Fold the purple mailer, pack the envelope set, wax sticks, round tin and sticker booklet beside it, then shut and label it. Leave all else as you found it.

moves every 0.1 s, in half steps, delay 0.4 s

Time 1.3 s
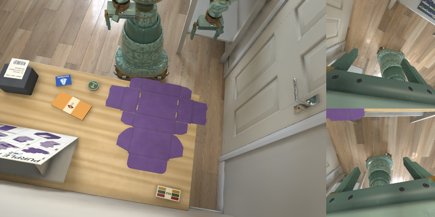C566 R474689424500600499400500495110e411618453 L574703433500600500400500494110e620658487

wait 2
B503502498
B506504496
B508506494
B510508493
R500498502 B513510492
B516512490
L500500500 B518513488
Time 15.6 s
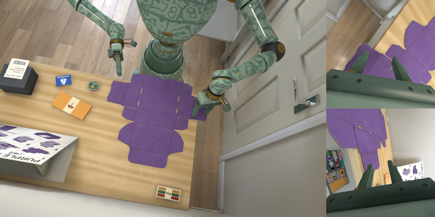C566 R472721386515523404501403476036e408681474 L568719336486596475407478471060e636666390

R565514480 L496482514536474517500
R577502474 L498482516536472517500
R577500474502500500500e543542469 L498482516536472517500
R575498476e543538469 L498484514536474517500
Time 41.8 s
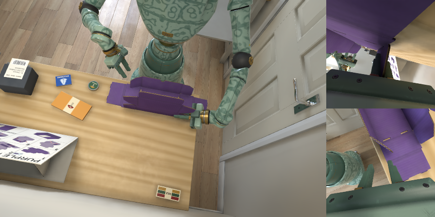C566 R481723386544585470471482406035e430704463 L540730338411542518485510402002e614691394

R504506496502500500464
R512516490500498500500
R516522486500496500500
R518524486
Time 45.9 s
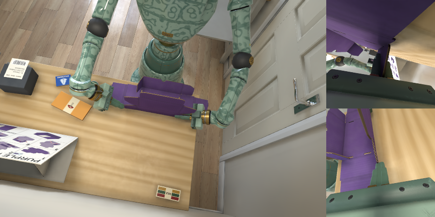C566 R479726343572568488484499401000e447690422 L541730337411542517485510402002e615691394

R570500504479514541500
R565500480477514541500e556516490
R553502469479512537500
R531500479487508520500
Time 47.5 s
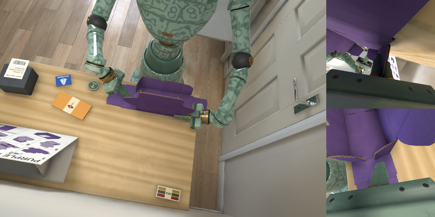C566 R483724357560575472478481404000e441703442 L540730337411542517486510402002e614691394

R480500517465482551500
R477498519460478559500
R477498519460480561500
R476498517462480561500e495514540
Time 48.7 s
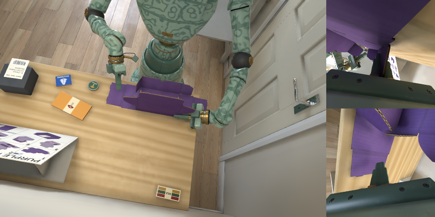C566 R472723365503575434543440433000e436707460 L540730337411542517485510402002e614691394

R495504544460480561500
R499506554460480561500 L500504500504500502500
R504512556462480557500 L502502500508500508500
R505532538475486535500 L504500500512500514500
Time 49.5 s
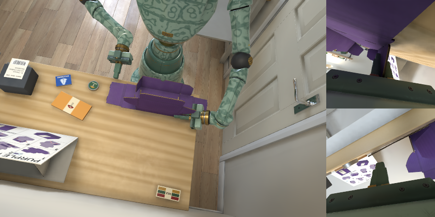C566 R468725381487516402597482484000e425702485 L540729337410539519485513402002e613691393

R490498432 L502508502508502504500e476500495
R489492460498500492500 L500508502502502502500e488504500
R492480486494502484500 L500508504498500496500e500508506
R506452498491502476500 L498508504496500494500e504508508
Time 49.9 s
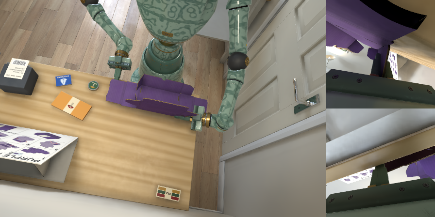C566 R467732375488510401598486487000e428704481 L540728337408532522484521404003e608690391

R526424495491502468500 L498506504496500492500
R544418493491502464500 L498506504496500490500
R554426493491502466500e528518485 L498504502494500490500
R536454495493502480500 L498504502496500492500
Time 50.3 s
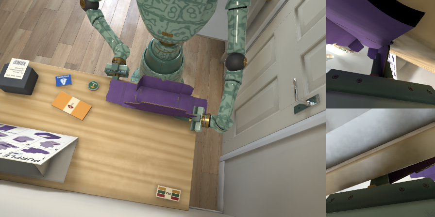C566 R465730366489509401597480487000e429705475 L540729336409534523484524404002e606691391

hold
R502498500500500498500
R500500500
hold
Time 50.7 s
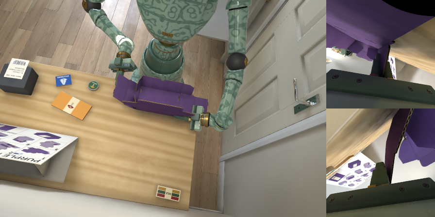C566 R473714365489506401589456488000e432707474 L540730337411539522486522403002e608691392

R500500500498500498540 L500504502498502496500
R500502500496502486540 L500504504490502496500
R506504500493502472540 L500504504480500499500
R532498497493502464523 L502504506476500499500
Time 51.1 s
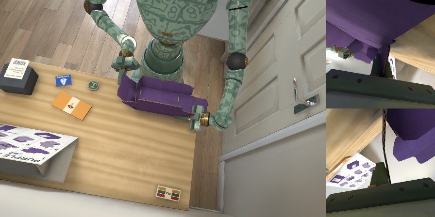C566 R475712365489505401587453488000e433708474 L540730337411539522486522403002e608691392

R558492492495500464500 L502504506476500499500
R568494490497498470500 L502506506480500499500
R564500488499498476500 L502506504484500498500
R545504471502498484500
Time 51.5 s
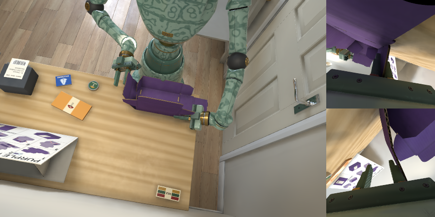C566 R475713365489503401582444489042e435709475 L539730337410540519486515402002e610693394

R529506453502496492500 L500506502496500496500
R523522457506492502500
R529542473512488514500
R524536485517488526500
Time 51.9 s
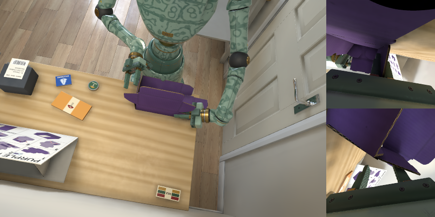C566 R488712363490504401567426491056e447715472 L540729338410541513485500401002e613696398

R516524496523486533500
R514522496525484537500e469480461
R512520496527484539500
R510518496527486541500
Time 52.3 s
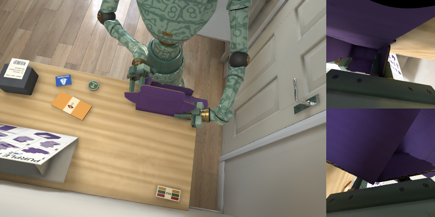C566 R494716355496509400568427491056e450715465 L540730338410541512486499401002e614696398

R508516496529490541500
R508516496529492541500
R508514496531492541500
R506518498533494539500
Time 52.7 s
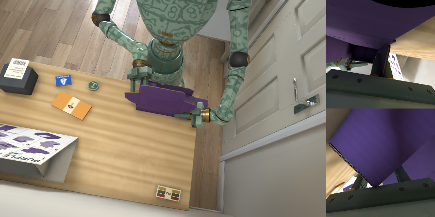C566 R497719354502525403583445488056e443711457 L540730338410541512486499401002e614696398

R504520498533496537500
R500524500539496523500
R498524500544498507500
R496516498538500499500
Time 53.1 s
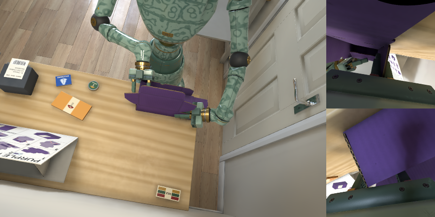C566 R499722354498547412597479487056e445708448 L540730338410541512486499401002e614696398

R494508496530500497500 L498504502
R492508494524500495500
R490510492522500495500
R492512492522502497500
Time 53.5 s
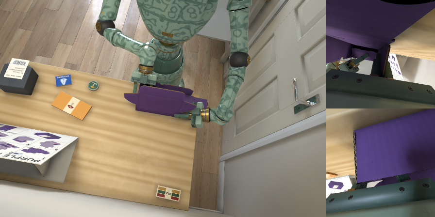C566 R499726353491569428599500487056e453707440 L540730338410542512486499401002e614696398

R494512494518502500500
R496508496510500500500
hold
hold
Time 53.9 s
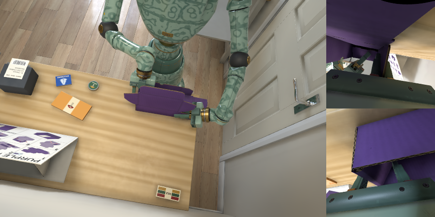C566 R498729352493582443599500487056e456706435 L540730338410542512486499401002e614696398

hold
R484500502500500500460
R474500503500500500460
R478500503500500500460
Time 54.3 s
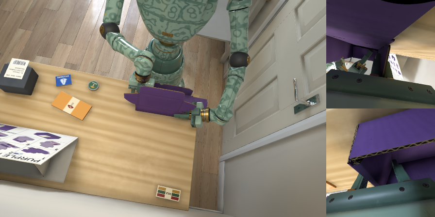C566 R497730351493587451599500487056e458704433 L540730338410542512486499401002e614696398

R484502502500502504490
R496502502500502504495
R498502500500500500486
hold
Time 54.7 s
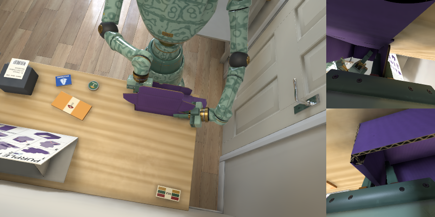C566 R494730351495587450599499487016e456704434 L539730338410541512486499401002e614696398

hold
hold
hold
hold
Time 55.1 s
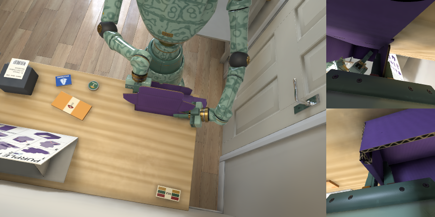C566 R493730352494587450599500487014e455704434 L539730338410542513486499401002e614696398

R496500500498500510497
R494502500497500520500
R492508500493500526500
R490516500493500528497
R492524500495502522497
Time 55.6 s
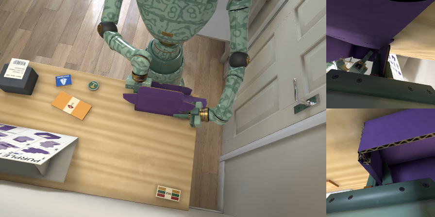C566 R494730352493587450599500487009e455704434 L539730338410542513486499401002e614696398

R492530502494504516497
R492532502
hold
hold
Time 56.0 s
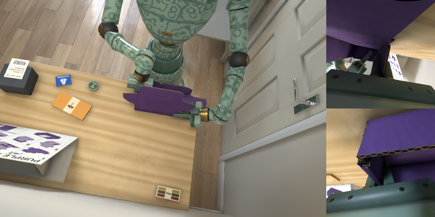C566 R493730352485584448599511489013e457704433 L539730338410542513486499401002e613696398

R494530502496504510508
hold
hold
hold
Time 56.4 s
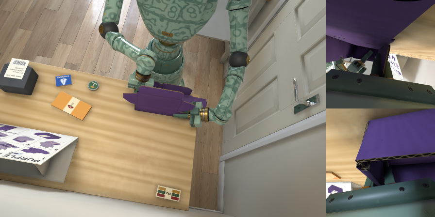C566 R493730352482583448598514489015e457704433 L539730338410542512486499401002e613696398

hold
hold
hold
hold
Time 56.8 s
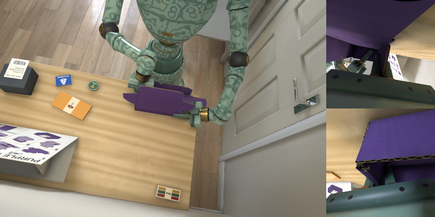C566 R493731352482584448598515489016e457704433 L539730338410542512486499401002e613696398

hold
hold
hold
R494526500494504506490 L508504500500502498521
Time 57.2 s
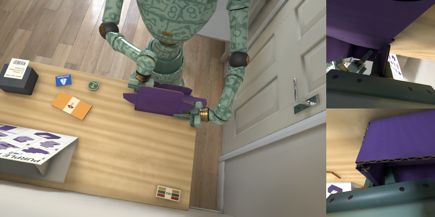C566 R493731352481584448598515489016e457704433 L539730338410542512486499401002e613696398

hold
hold
R494526500 L498500496
R494520498496502506500 L516500496
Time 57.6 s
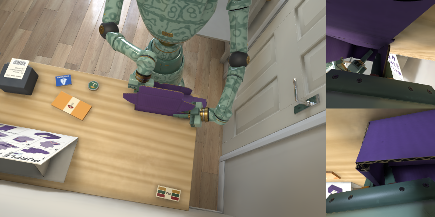C566 R493731352481584448598515489016e457704433 L539730338410542512486499401002e613696398

R492508496498502496500 L550500497500498496500
R490500494502500490500 L566498502500496494500
R492498494504500488494 L560496514502496496500
R496500498502500492495 L535498533502494498500
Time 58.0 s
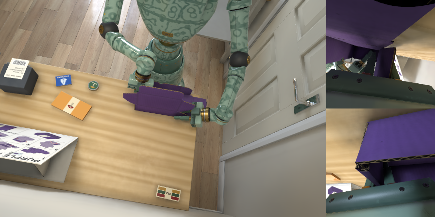C566 R493731352483584448598513488014e457704433 L540730339410543513485499401023e614696398

R500498500500500496495 L501498554500492500500
R500498502500502500495 L468498557500492500500
L443500544500494500500
L430500518500494500500
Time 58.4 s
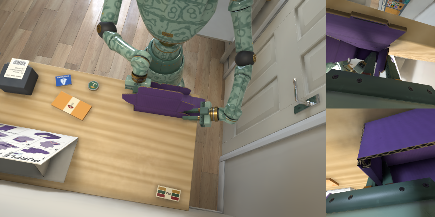C566 R492731351492587450599502488009e454704434 L552730339412545511487500401023e623695401

L428500490500492502500
L443500482500494500500
L472500489
L510500506
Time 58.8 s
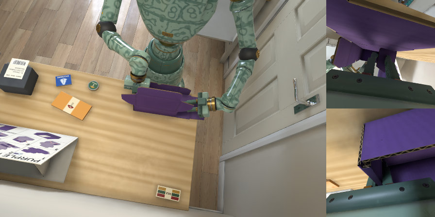C566 R492731351493587451599501487009e454704434 L546729350411546506493500400023e629699410

L549500521500504502500
L571500518500508502500
L578500502500508500500
L584500496500506500500
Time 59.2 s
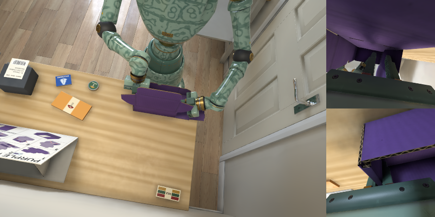C566 R492731351493587451599500487009e454704434 L535730347411546503497500400023e622701408

L588500502500504500500e538484517
L568500508
L532500505
hold
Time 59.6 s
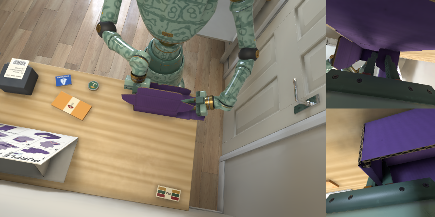C566 R492731351493587451599500487009e454704434 L548730350411545506493500400023e630698411

hold
hold
L510494510465506477517
L519490519429514454500
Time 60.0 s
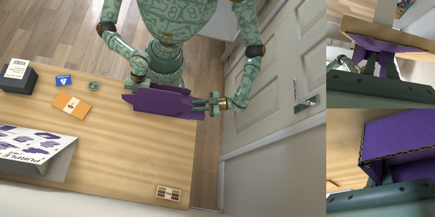C566 R492731351493587451599500487009e454704434 L562729351411545507492500400023e636696414

L523486523416518444500e553476541
L523486521416518444500e543482543
L523488519416516444500e535490545
L523488519416516444500e525502549
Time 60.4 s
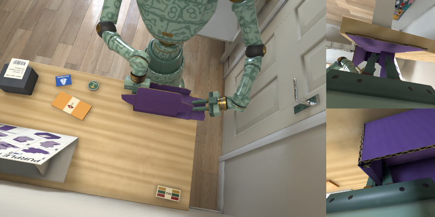C566 R492731351494587451599500487009e454704434 L562729351415552504490491401028e639695415

R500498500 L523486519416518446500e514514558
L521486519416518446500e504524570
L521488519416516446500e496528578
L523488519418514446500
